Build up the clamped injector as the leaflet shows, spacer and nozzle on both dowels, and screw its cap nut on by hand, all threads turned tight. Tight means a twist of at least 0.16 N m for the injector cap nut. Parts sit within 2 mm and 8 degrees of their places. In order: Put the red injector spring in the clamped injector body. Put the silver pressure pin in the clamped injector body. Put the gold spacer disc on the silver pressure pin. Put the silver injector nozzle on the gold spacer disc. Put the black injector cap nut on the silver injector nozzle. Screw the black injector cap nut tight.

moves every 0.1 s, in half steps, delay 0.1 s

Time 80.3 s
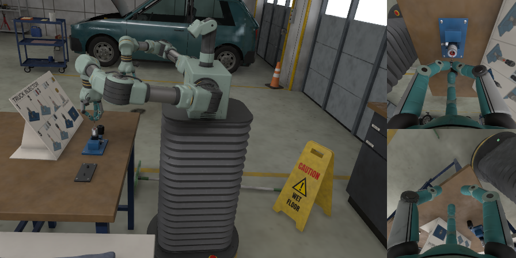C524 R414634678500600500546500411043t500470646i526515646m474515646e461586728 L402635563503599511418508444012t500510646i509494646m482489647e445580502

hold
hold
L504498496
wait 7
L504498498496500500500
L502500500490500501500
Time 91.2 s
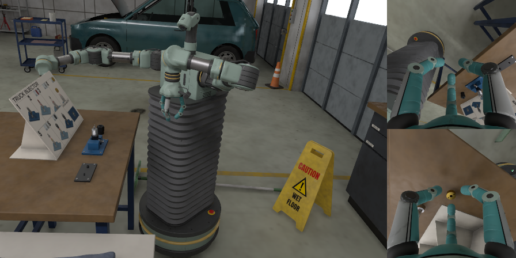C524 R315663645503600497600497504043t500470646i526515646m474515646e366597693 L487616541500600500474500403033t500524646i521488647m478487647e556568534

hold
hold
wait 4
R506498496t500504500i496498500m504498500
R510500492
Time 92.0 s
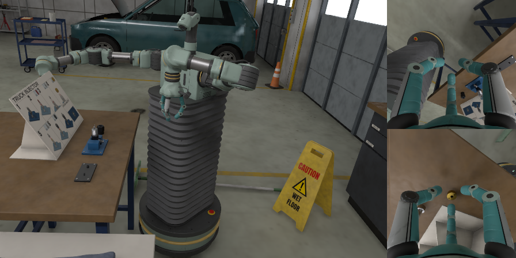C524 R315663645502600497600498504043t500470646i526515646m474515646e366597693 L487616541500600500474500403033t500524646i521488647m478487647e556568534

R513504485t500504500i496498500m504498500
R515508485t500503499i495497498m505497498
R513512487t500510496i487493494m513493494
R512518491t500502499i496498499m504498499
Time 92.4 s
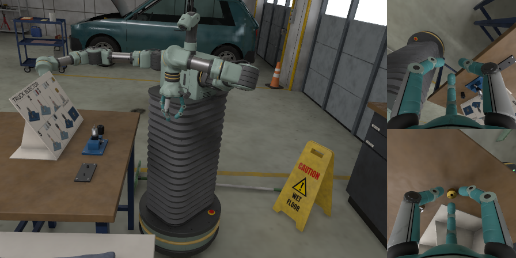C524 R316664643503600497600498504034t500475646i521512646m479512646e366597692 L487616541500600500474500403033t500524646i521488647m478487647e556568534

R508520494t500506498i492496497m508496497
R506520498t500495503i507504504m493504504
R504514500
R504508502m493504503
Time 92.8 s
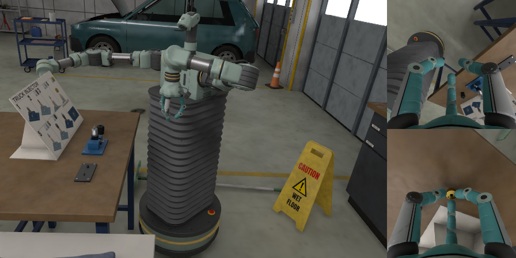C524 R317667642502600497600498504018t500480644i514508643m486508643e366599692 L487616541500600500474500403033t500524646i521488647m478487647e556568534

hold
hold
R502500502
hold
hold
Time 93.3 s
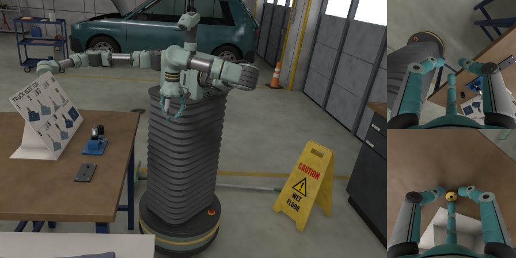C524 R317669641502600497600498504032t500476647i521512647m479512647e366600692 L487616541500600500474500403033t500524646i521488647m478487647e556568534

hold
Rt500505500i495497500m504497500
hold
Rt500506500m504497500
Rt500505500i495497500m505497500
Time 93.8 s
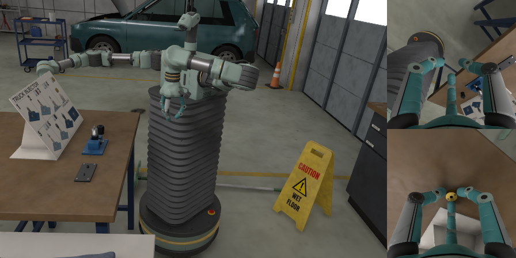C524 R317669642502600497600498504026t500479647i518511647m481511647e366600692 L487616540500600500474500403033t500524646i521488647m478487647e556568534

Rt500505500i495497500m505498500
Rt500501500i499499500m501500500
Rt500504498i495497497m505497497
Rt500507496i491495495m509495495
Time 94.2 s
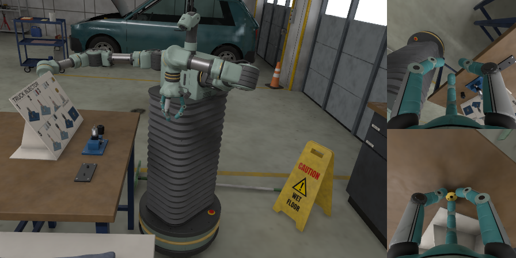C524 R317668642502600497600498504020t500482648i516509648m484509648e366600692 L487616541500600500474500403033t500524646i521488647m478487647e556568534

Rt500509495i488493493m512493493
Rm511494494
hold
Ri489494495
Rt500508497
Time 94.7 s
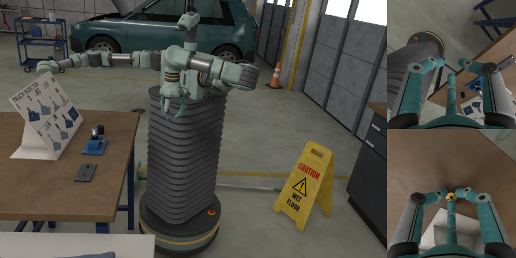C524 R317669641502600497600498504018t500483646i515508646m485509646e366600692 L487616541500600500474500403033t500524646i521488647m478487647e556568534

hold
hold
R502494502
R502486506
R499474518
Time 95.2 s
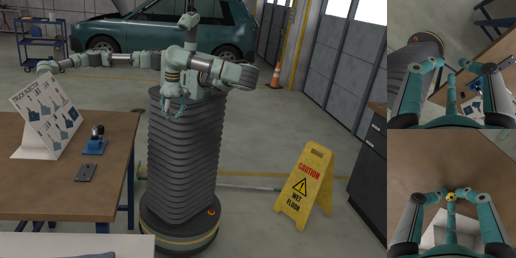C524 R317669641502600497600498504018t500483646i515508646m485509646e366600692 L487616540500600500474500403033t500524646i521488647m478487647e556568534

R500456534
R515438553
R537424566
R572422568
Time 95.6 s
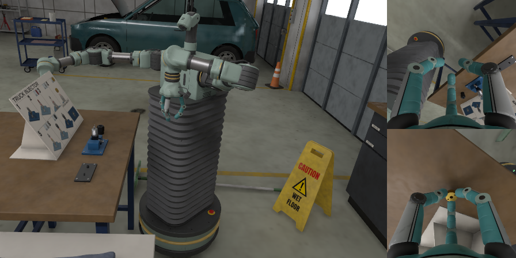C524 R317664645502600497600498504018t500483646i515509646m485508646e367597696 L487616540500600500474500403033t500524646i521488647m478487647e556568534

R601428559
R622436540
R635440521502500500500
R640444501
